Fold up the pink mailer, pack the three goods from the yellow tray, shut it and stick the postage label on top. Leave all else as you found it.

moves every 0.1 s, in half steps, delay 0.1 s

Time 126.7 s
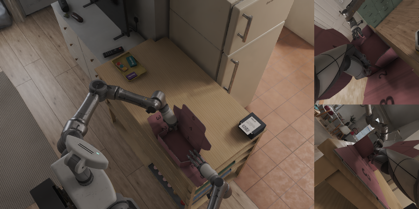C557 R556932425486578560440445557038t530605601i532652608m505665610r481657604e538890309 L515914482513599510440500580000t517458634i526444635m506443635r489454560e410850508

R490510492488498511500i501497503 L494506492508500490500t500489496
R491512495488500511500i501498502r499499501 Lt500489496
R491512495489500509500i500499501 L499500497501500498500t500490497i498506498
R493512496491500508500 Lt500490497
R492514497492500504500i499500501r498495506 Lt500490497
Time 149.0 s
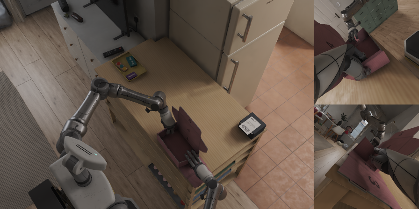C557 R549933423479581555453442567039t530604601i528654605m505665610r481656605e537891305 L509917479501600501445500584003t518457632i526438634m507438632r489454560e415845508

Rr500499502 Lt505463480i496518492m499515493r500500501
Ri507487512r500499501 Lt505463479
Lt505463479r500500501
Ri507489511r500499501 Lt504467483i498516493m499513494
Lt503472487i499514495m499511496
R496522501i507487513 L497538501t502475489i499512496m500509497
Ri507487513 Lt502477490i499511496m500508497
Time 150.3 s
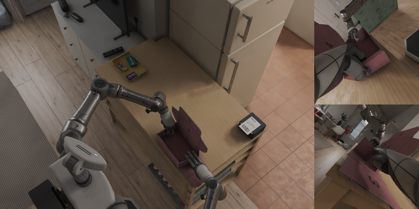C557 R549933423479581555453442567039t530604601i528655605m505665610r481656605e537891305 L510918479502600502445499584004t517459633i525439634m506439632r489453558e415845508

Lt502480493i499507498
Ri508487512 Lt502481493r500500502
Lt502481493
R496514501 Lt501483493i499505498m499503499
R496494501i508488512 L494538504t501484494
R493476502497496490500t500501499 L494536504t501485495i500504499m500502500
R491472501499496489500i506491508 L494532504t501486496i500503499m500501500
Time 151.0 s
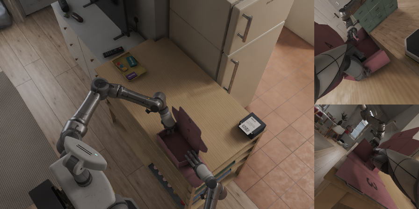C557 R549931422479582554452444567037t530604602i531649611m505665610r481656606e537890304 L510918479503600503445499584005t517460633i525439634m506439632r489453558e415845508

R488474498501498490500i504494505r500500499 L494528504t501487496
R475482492503498491500i503498501e503486473 L495524502t501487496
R467490485503498491500i501501499 L495522502t501487496i499503499
R462496481504498493500i502502498r500501500 L495518502t501488496m500501500
R465502480504500495500i499503497 L495514502t501488496
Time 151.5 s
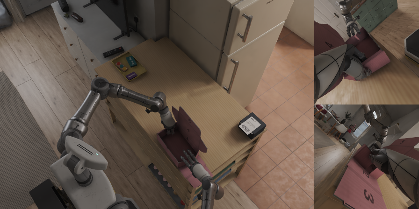C557 R544926420485582555447446566033t530605601i536643616m505665610r481656605e538886298 L510918479502600503445499584005t517460634i525439634m506438633r489453558e414845508

R475514487i499504497 L496510501t501488496
R487522494i498504496 L497506501t501487496i500504499m500503499
R494528498i499503497 L497500501t501488496
R496528499i498501499 L498496499t501488496
R496522499i499501499 L498496499t501488496i499506498
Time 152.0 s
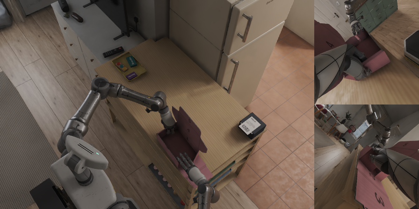C557 R540929418485581556447445565039t531605601i530656604m505665610r481657605e535888293 L510918479501600501445499584005t517459634i525438635m506437634r489453560e414844508

Ri500497503 L498494499t501488496m500504498
R498512499 Lt501488496
R498510499i502495506 L498498499t501488496
R496508499i503496505
R494508498i504495506
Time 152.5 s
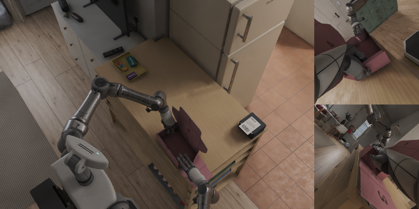C557 R539930417484581557448445565041t531605601i527659598m505665610r481657605e534889293 L510917479500600501445500583005t517459634i525438635m507437634r489453560e414844508

R492508497i505494507
R493506496i505493509
hold
R498508499i504492510
hold
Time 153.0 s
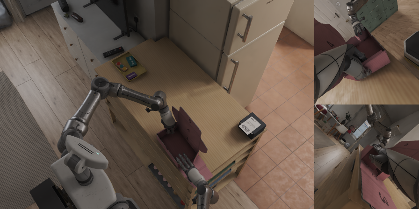C557 R538930417485581557448445565041t531605601i529659599m505665610r481657605e534889292 L510917479500600501445500583005t517459634i525438635m507437634r489453560e414844508

Ri504492511
Ri503491511 Lt502483494i498509497m499507497
R501510503i503490512 Lt503477491i498511496m499509496
Ri503485517 Lt503477491
R503514503 L498500499t503477491i498512496m500509496
L498502499t503477491
